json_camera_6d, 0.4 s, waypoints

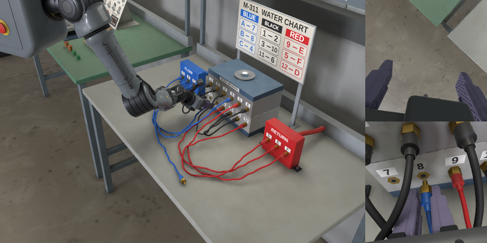R 119 -78 1654, 70 17 70, 55 49 -67, 18. L -652 -782 1625, 1 80 60, 90 26 -36, 94. Base. Camera 1771, -1 -80 -59
{"right": {"position": [0.119, -0.078, 1.654], "rotation": [0.452, -0.856, -0.250, 0.554, 0.489, -0.673], "gripper": 0.018}, "left": {"position": [-0.652, -0.782, 1.625], "rotation": [0.443, -0.537, 0.718, 0.897, 0.257, -0.361], "gripper": 0.094}, "base": [0.000, 0.000, 0.000]}

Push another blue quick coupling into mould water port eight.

{"right": {"position": [0.122, -0.080, 1.657], "rotation": [0.455, -0.855, -0.249, 0.552, 0.490, -0.674], "gripper": 0.000}, "left": {"position": [-0.652, -0.782, 1.625], "rotation": [0.443, -0.537, 0.718, 0.897, 0.256, -0.361], "gripper": 0.094}, "base": [0.000, 0.000, 0.000]}
